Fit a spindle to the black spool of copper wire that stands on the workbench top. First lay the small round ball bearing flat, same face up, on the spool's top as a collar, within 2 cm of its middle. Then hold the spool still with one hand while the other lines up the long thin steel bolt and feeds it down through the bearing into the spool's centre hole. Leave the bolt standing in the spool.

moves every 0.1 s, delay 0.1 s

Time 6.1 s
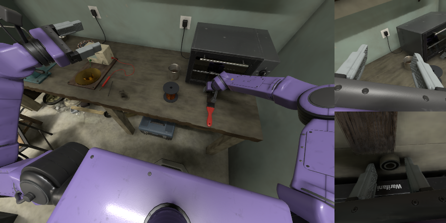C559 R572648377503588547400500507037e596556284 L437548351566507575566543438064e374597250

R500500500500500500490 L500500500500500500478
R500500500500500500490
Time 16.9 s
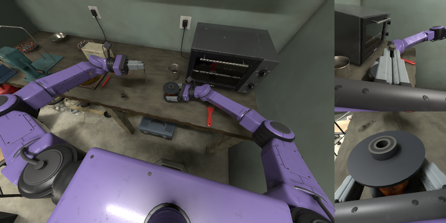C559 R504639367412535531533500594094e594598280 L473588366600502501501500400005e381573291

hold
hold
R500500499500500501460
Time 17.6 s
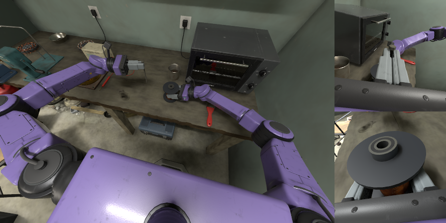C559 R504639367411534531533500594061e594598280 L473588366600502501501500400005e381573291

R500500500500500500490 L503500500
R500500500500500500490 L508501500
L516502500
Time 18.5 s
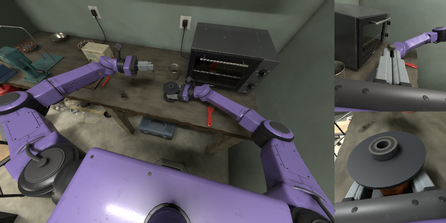C559 R504639367411534531533500594061e594598280 L486590366600502500500500400005e385576297

L546506500e519522517
L541506500e519521516
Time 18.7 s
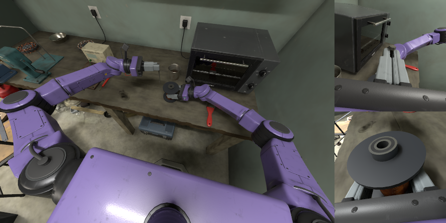C559 R504639367411534531533500594061e594598280 L493590366600502500500500400005e387578300

L535507501e518520513
L526508501e514517509
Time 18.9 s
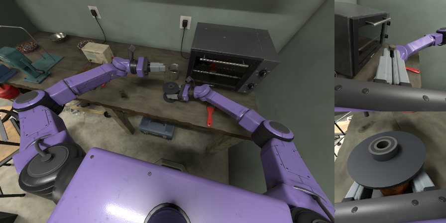C559 R504639367411534531533500594061e594598280 L500591366600502500500500400005e390582302

L519508500e511515506
L511507500
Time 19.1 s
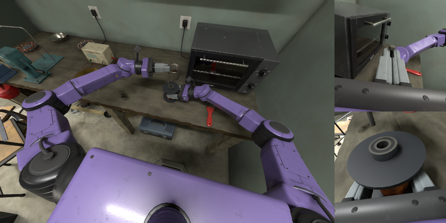C559 R504639367411534531533500594061e594598280 L505593366600502500500500400005e393585304

L506505500
L503503500
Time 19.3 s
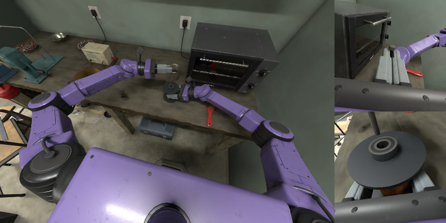C559 R504639367411534531533500594061e594598280 L507594366600502500500500400005e394587305

hold
hold
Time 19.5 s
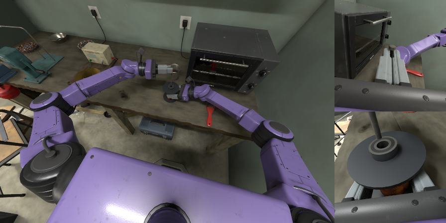C559 R504639367411534531533500594061e594598280 L508595366600502501501500400005e395587305

hold
L500501500e501505499
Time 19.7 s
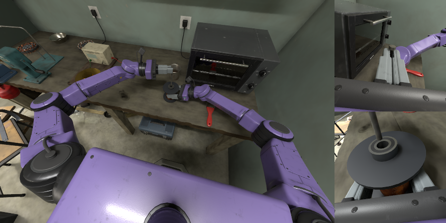C559 R504639367411534531533500594061e594598280 L508595366600502501501500400005e395587305

L500503500e501507499
L501507500e502511498
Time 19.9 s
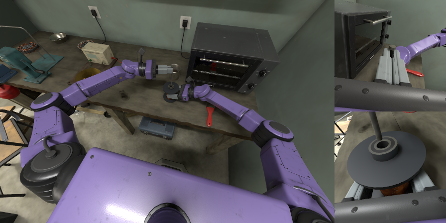C559 R504639367411534531533500594061e594598280 L508595366600502501501500400005e395588305

L501511500
L501516500
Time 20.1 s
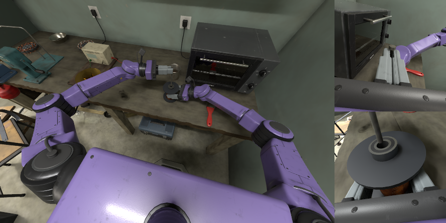C559 R504639367411534531533500594061e594598281 L508596366600502501501500400005e395589305

L500522500e504516497
L500530500e506521496
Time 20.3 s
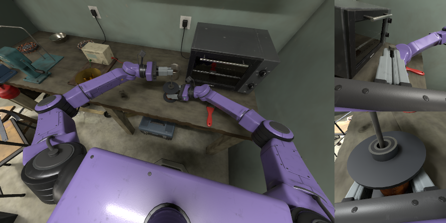C559 R504639367411534531533500594061e594598280 L508598366600502501501500400005e396591305

L500538500e507522496
L500543500e508520497
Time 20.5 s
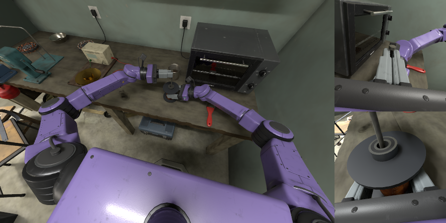C559 R504639367411534531533500594061e594598281 L508603366600502500500500400005e396593304

L500545500
L500539500
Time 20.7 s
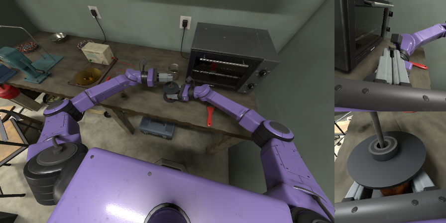C559 R504639367411534531533500594061e594598280 L508610366600502500500500400005e398597304

L500531500
L500521499
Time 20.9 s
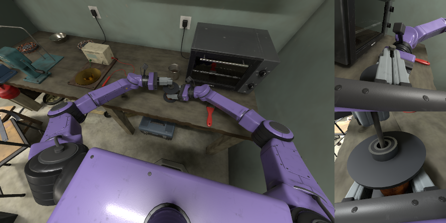C559 R504639367411534531533500594061e594598280 L508616366600502501501500400005e399600303

L500515499
hold
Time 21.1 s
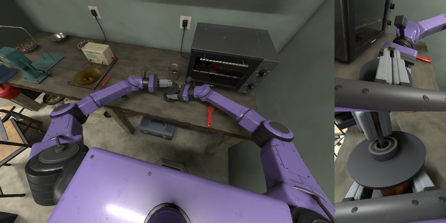C559 R504639367411534531533500594061e594598280 L508619366600502501501500400005e400601303

L500504500
hold
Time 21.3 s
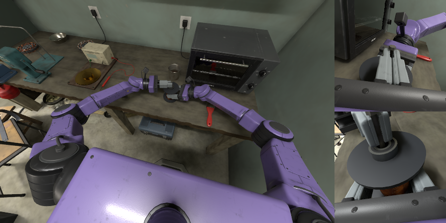C559 R504639367411534531533500594061e594598280 L508621366600502501501500400005e400602303

hold
hold
L500500500500500500527
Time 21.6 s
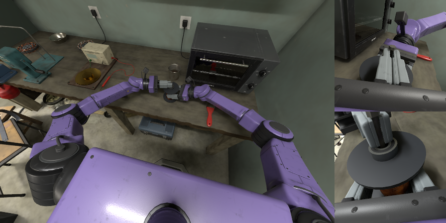C559 R504639367411534531533500594061e594598280 L508621366600502501501500400005e400602303

hold
hold
